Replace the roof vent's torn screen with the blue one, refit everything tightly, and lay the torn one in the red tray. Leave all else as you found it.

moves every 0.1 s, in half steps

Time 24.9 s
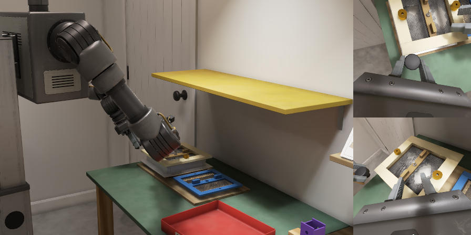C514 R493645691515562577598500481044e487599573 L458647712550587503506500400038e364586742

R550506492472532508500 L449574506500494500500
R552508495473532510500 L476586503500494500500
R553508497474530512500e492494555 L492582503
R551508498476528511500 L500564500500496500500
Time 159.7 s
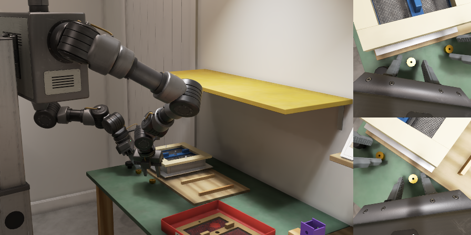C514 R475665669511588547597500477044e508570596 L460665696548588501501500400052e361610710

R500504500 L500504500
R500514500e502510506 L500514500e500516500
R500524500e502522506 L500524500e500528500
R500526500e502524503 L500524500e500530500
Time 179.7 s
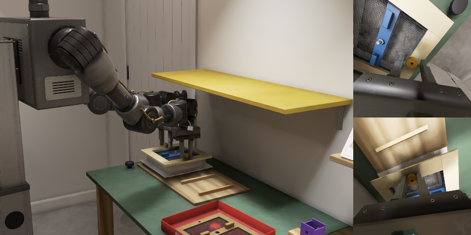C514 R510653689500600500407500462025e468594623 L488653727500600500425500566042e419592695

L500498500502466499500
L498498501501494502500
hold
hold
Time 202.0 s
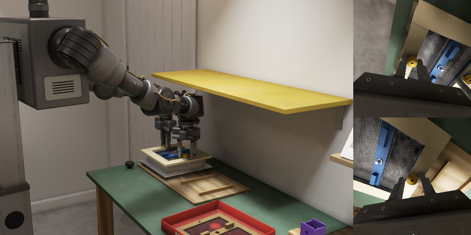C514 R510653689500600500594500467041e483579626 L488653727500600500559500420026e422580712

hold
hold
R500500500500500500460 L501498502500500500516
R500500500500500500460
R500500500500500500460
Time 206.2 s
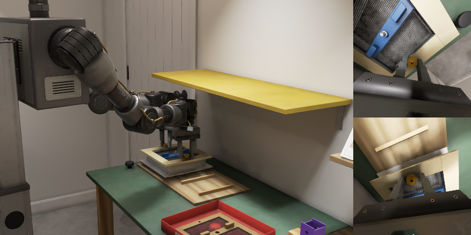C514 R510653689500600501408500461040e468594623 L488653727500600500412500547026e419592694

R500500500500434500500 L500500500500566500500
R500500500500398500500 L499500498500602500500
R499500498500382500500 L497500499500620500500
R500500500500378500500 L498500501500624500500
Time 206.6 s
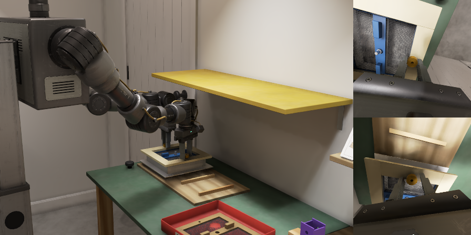C514 R510653689500600500451500413040e471593623 L488653727501600500458500591026e417594696

R500500500500378500500 L498500501500622500500
R502498499500378500500e527478504 L498500501500622500500
R500498500500380500500 L498500501500622500500
R500500500498382501500 L498500501501622502500
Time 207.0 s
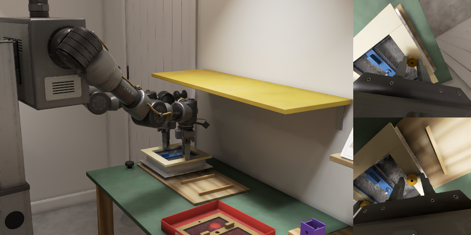C514 R510653689500600500519500402040e476589624 L488653727501600500526500596026e416594699

R500500500498380501500 L497500502501622502500
R499500498499378503500e533460510 L498500504500624500500
R499498498501380502500 L498500504500622500500
R500498500501404502500 L498500504500622500500e509478525
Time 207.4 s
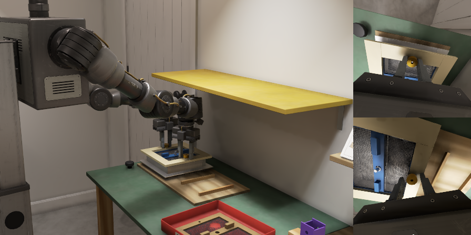C514 R510653689500600500588500453040e482581626 L488653727500600499592500539026e417591703

R501498502500446500500 L499500503500622500500
L499500503500622500500
L499500503502622499500
L499500503502624499500
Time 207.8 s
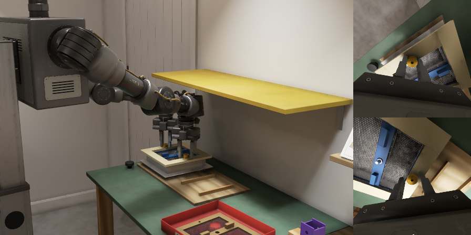C514 R510653689500600500594500467040e483579627 L488653727500600500592500461026e419585708

L499500503500622500500
L499500503500598500500
L501500502500556500500
L501500502
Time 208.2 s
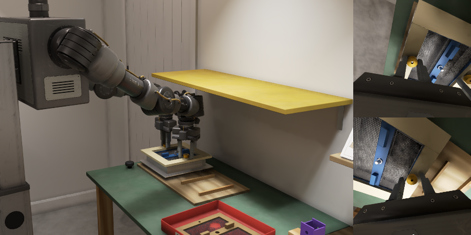C514 R510653689500600500594500466040e483579627 L488653727500600500560500420026e422579713

hold
hold
R500500500500500500460 L501500502500500500515
hold
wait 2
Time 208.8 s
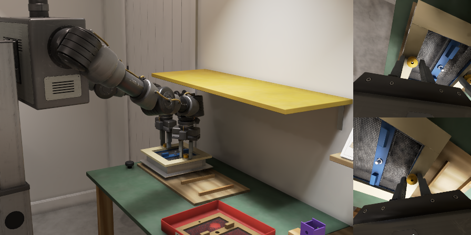C514 R510653689500600500594500466026e483579627 L488653727500600500559500419041e422579713

hold
hold
R500500500500522500500 L500500500500476500500
R500502500500562500500 L500500500500434500500e489528486
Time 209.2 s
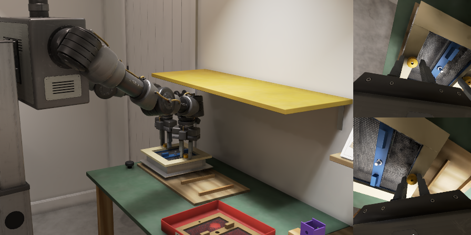C514 R510653689500600500591500459026e483579626 L488653727500600500566500425041e422579713

R500502500500596500500 L500500500500398500500
R500500500500612500500 L499500498500380500500
R500500500500612500500 L500500500500380500500
R500502500500614500500 L500502500500378500500
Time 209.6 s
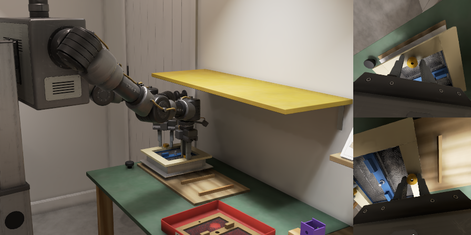C514 R510653689500600500550500414026e479585625 L488653727500600499598500481041e419586708

R500502500500614500500 L502500499501378502500
R500500500500614500500 L499500498501380502500
R500500500500614500500 L499500498500380500500
R499500498500612500500 L500500500502380499500
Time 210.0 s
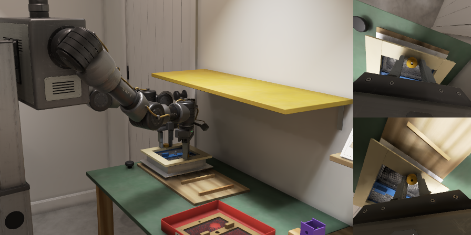C514 R510653689499600500478500402026e474591624 L488653727500600499582501558041e417592703

R499502498500612500500 L502500499500378500500
R499502498500612500500 L502500499501378502500
R499502498500612500500 L499500498500382500500
R499500498500612500500 L500498500503380501500
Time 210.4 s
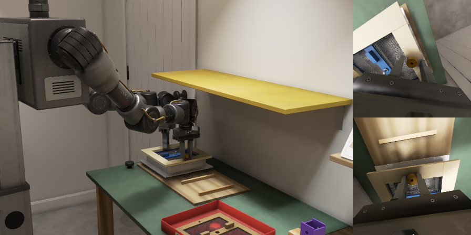C514 R510653689500600501413500451026e470593623 L488654727500600499505501600041e416594699

R499500498500590500500 L500498500500380500500
R499500498500550500500 L502498499500380500500
L499500498500380500500
L499500498501380502500
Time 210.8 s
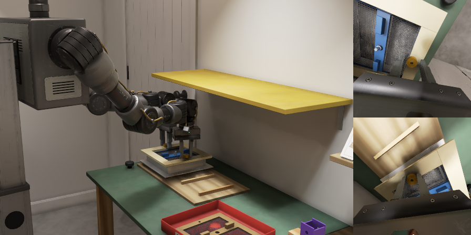C514 R511653689500600501402500481026e468594624 L488653727501600499440501580041e417594696

L500500500500404500500e519486488
L500498500500446500500
hold
L497500499501498502500
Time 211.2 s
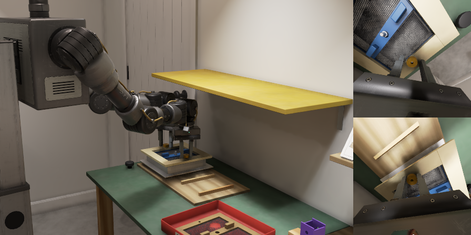C514 R511653689500600501402500482026e468594624 L488653727500600499412501547041e420592694

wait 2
L500498500
hold
R499500498500498500515 L500498500500500500460
hold
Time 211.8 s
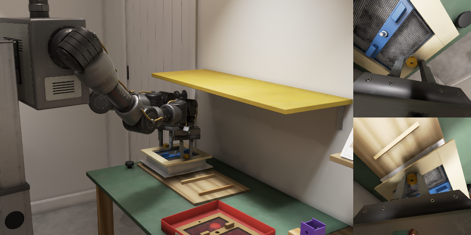C514 R511653689500600501402500482026e468594624 L488653727500600500411500546041e420592694

hold
hold
hold
hold
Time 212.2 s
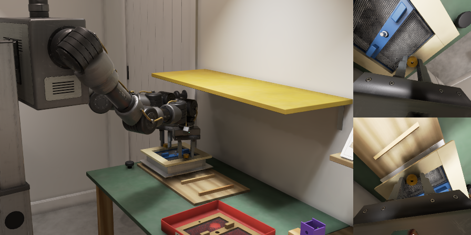C514 R510653689500600501402500481041e468594623 L488653727500600500411500546026e420592694

R500500500500474500500 L499500498500526500500
R500500500500432500500 L499500498500570500500
R499500498500396500500 L499500498500606500500
R499500498500382500500e511494498 L499500498500622500500
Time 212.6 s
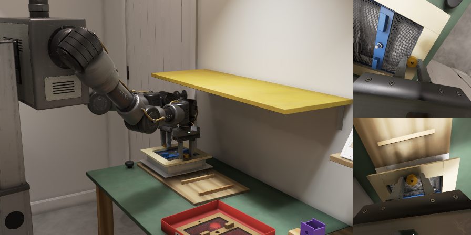C514 R510653689499600500415500447041e469594623 L488653727500600500434500575026e418593695

R497500499500378500500 L497500499500626500500
R498498501500380500500 L497500499500626500500
R500498500500378500500 L498500501500628500500
R502498499500380500500 L498500501500626500500
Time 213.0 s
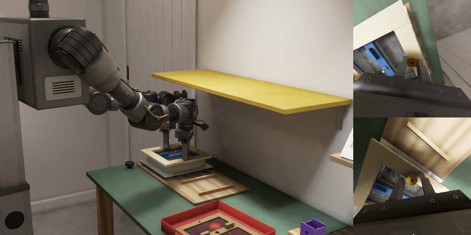C514 R510653689500600500489500401041e473591624 L488653727500600500520500598026e416594698

R500500500500378500500 L498500501500626500500
R500500500501380502500 L498500501500626500500
R498500501501380502500 L498500504500626500500
R500500500501382502500 L498500504500626500500
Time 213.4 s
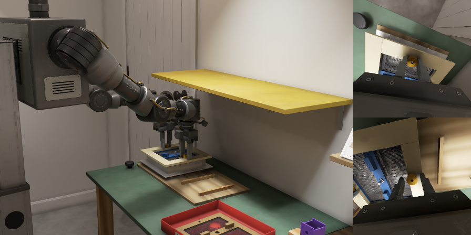C514 R510653689500600500564500423041e479585625 L488653727500600500586500552026e417592702

R500498500500402500500 L499500503500628500500
R500498500498448501500 L499500503500626500500
R498500501498482501500 L499500503500602500500
L499500503500556500500
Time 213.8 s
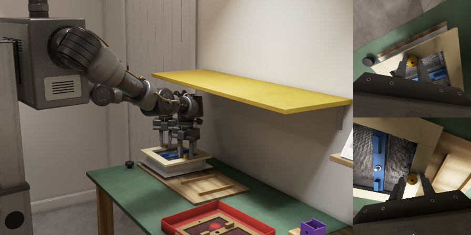C514 R510653689500600499586500449041e483580627 L488653727500600500598500482026e419587707

L499500503500520500500
hold
hold
R500500500500500500460 L499500503500500500515
R500500500
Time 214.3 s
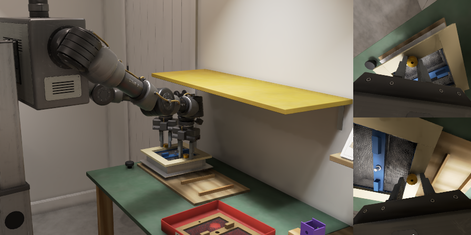C514 R510653689500600499586500448041e483580627 L488653727500600500597500477026e419586708

hold
hold
hold
hold
R500500500500508500500e494510494 L500500500500496500500
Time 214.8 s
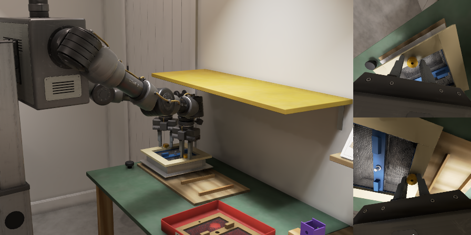C514 R510653689500600499586500448025e483580627 L488654727500600500597500478041e419586708

R500500500502544499500 L500500500500472500500
R500500500502586499500 L502500499500450500500
R500500500500614500500 L501500497500456500500
R500500500500622500500
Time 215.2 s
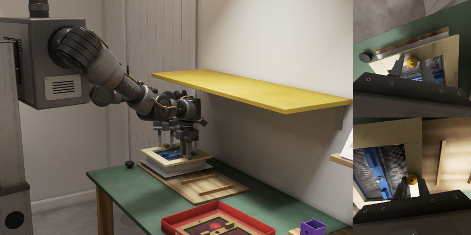C514 R510653689500600500554500416025e479585625 L488654727500600500600500500041e418587707

R500500500500622500500
R500500500500622500500 L499500503500500500500
R500500500500620500500
R499500498500620500500 L500498500
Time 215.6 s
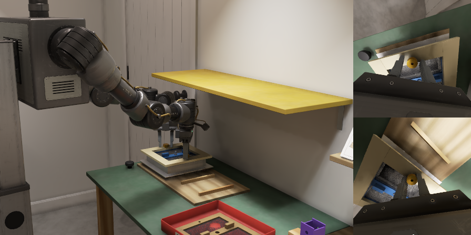C514 R510653689499600500477500403025e474590624 L488654727500600500600500502041e418587707

R499500498500620500500
R499500498500622500500
R499500498500620500500
R499500498500612500500
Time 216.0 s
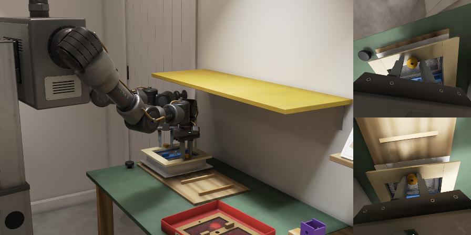C514 R511653689500600501414500449025e469593623 L488654727500600500600500502041e418587707

R499500498500576500500
R497500499500534500500
hold
hold
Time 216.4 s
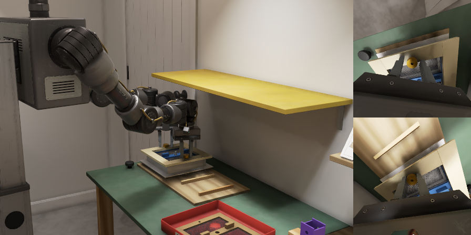C514 R511653689500600501402500481025e468594624 L488654727500600500600500502041e418587707

R497500499500498500516 L500500500500500500460
hold
hold
hold
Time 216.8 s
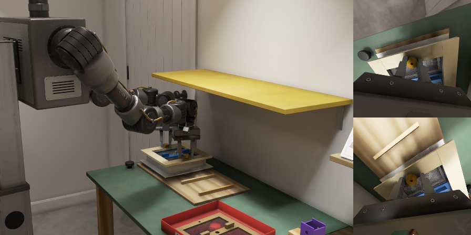C514 R510653689500600501402500481041e468594624 L488654727500600500600500502026e419587707

hold
hold
R500498500500492500500 L499498498500506500500
R500498500500456500500 L499498498500534500500e500498504
R501500497500414500500 L499498498500564500500
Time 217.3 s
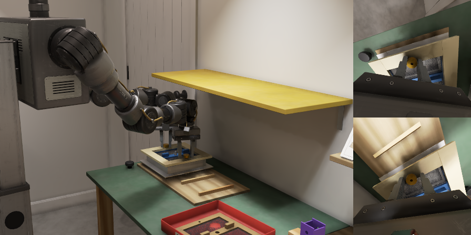C514 R510653689500600501404500472041e468594624 L488654727500600500600500495025e419587707

R501500497500386500500 L497498499500580500500
R499500498500378500500 L497498499500580500500
R498498501500380500500e517486501 L498498501500576500500
R499498498500380500500 L498498501500576500500
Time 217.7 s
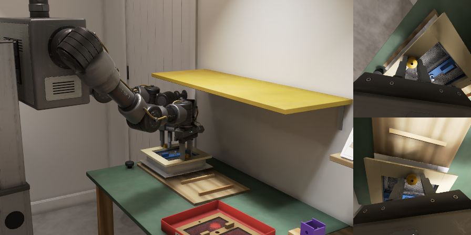C514 R510653689500600500443500418041e472592623 L488654727500600500588500452025e421583711

R499498498500380500500 L498498501500576500500
R502500499500380500500 L498498501500572500500
R501500502501380502500 L498498501500550500500
R498500501501380502500
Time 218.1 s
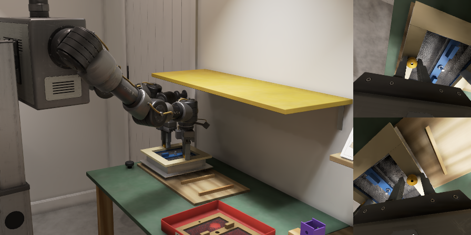C514 R511653689500600500528500404041e477587624 L488654727500600500554500416025e422578713

R497498499500380500500e530464509
R499498498500388500500
R500498500500426500500
R500500500500466500500
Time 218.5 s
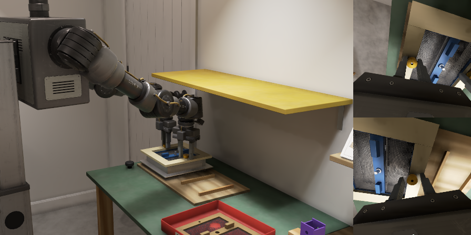C514 R510653689500600500581500442041e482581626 L488654727500600500553500415025e423578713

hold
hold
R500498500500500500460
hold
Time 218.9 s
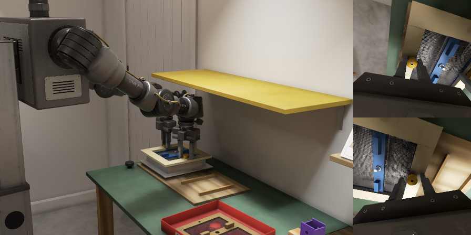C514 R510653689500600500586500448038e483580626 L488654727500600500552500415025e423578713

hold
hold
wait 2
R497500499500508500500
R498500501500544500500
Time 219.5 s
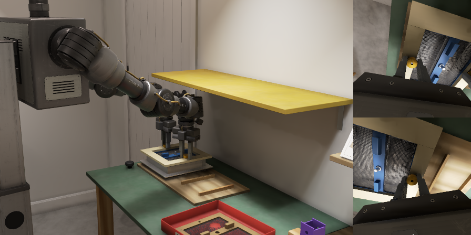C514 R510653689500600500585500447026e483580626 L488654727500600500552500415025e423578713

R498500501500586500500e477532491
R498500501500616500500
R498500501500622500500
R498500501500622500500
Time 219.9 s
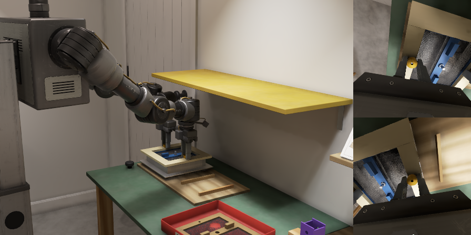C514 R510653689500600500536500407026e478587624 L488654727500600500552500415025e423578713

R497500499500620500500
R497500499500622500500
R497500499500622500500
R498500501500622500500
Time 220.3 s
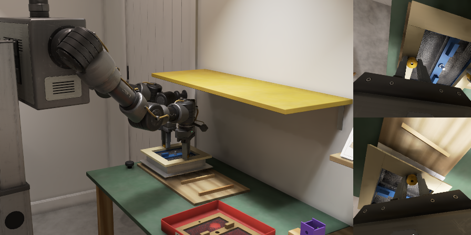C514 R510653689500600500458500409026e472592623 L488654727500600500552500415025e422578713

R498500501500622500500
R500500500500622500500
R500500500500616500500
R500500500500578500500
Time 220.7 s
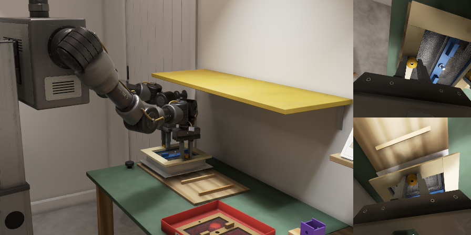C514 R510653689500600500410500457026e469594624 L488654727500600500552500415025e423578713

R500500500500536500500
hold
hold
R500500500500498500515
hold
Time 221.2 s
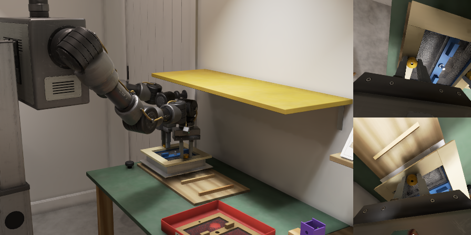C514 R510653689500600500402500481026e468594624 L488654727500600500552500415025e423578713

hold
hold
hold
hold
hold
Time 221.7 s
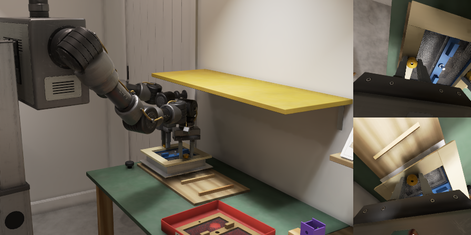C514 R510653689500600500402500480040e468594624 L488654727500600500552500415025e423578713

hold
R497498499500494500500
R497498499500456500500
R497500499500414500500
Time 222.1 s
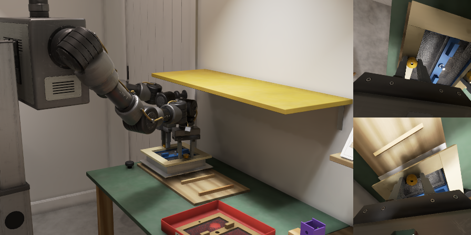C514 R510653689500600500407500464041e468594624 L488654727500600500552500415025e423578713

R500500500500386500500
R500500500500380500500
R500498500500378500500e517488501
R500498500500380500500
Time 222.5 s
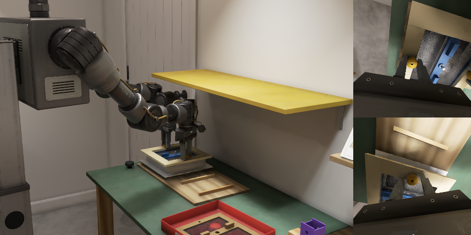C514 R510653689500600500451500413041e472592623 L488654727500600500552500415025e422578713

R499500498501380502500
R500500500501380502500
R500498500501378502500
R500498500500380500500
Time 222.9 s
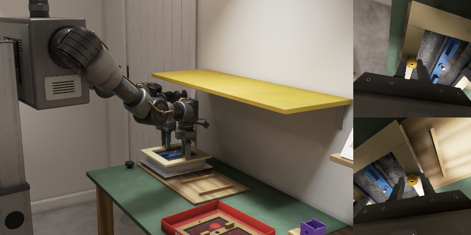C514 R510653689500600500538500407041e477587624 L488654727500600500552500415025e422578713

R499498498500380500500
R499500498500388500500e528464511
R500498500501424502500
hold
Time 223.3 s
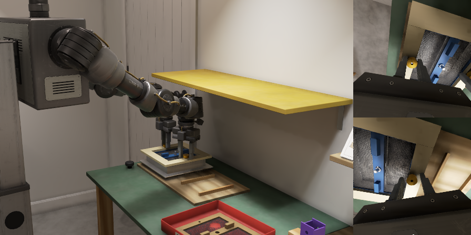C514 R510653689500600500585500448041e483581626 L488654727500600500552500415025e422578713

hold
R497500499500500500500
hold
hold
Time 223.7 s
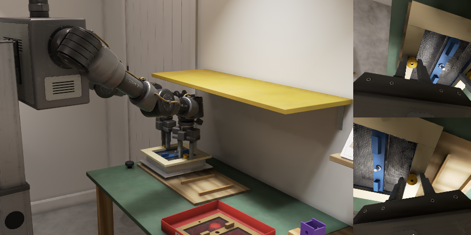C514 R510653689500600500586500449041e483580626 L488654727500600500552500415025e423578713

R500498500500502500460
hold
hold
R500500500
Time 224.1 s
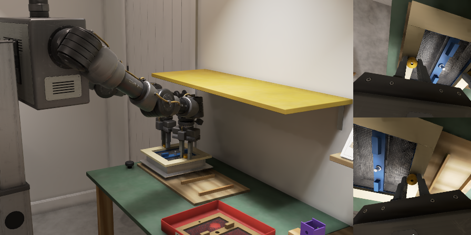C514 R510653689500600500585500448025e483580626 L488654727500600500552500415025e423578713

hold
hold
R500500500500524500500
R500500500500566500500
R500500500500602500500e472536489
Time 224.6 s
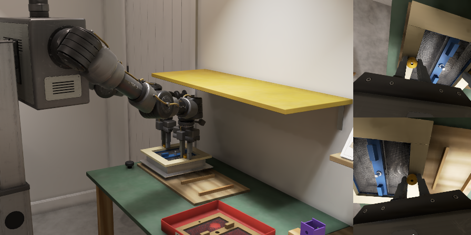C514 R510653689499600500569500428025e482582626 L488654727500600500552500415025e423578713

R500500500500618500500
R500500500500620500500
R500500500500620500500
R500500500500620500500
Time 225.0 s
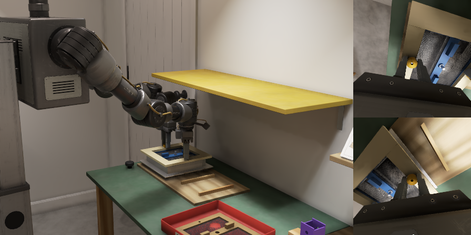C514 R510653689499600500507500400025e476589624 L488654727500600500552500415025e423578713

R499500498500622500500
R499500498500622500500
R499500498500622500500
R499500498500622500500
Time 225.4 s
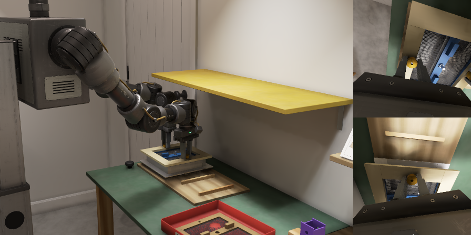C514 R510653689500600501426500433025e471593623 L488654727500600500552500415025e423578713

R499500498498622501500
R499500498498598501500
R499500498500554500500
hold
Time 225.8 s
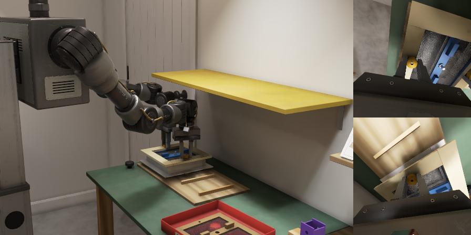C514 R510653689500600501402500481025e468594624 L488654727500600500552500415025e423578713

hold
hold
R498500497498498501516
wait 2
R499500498500498500500
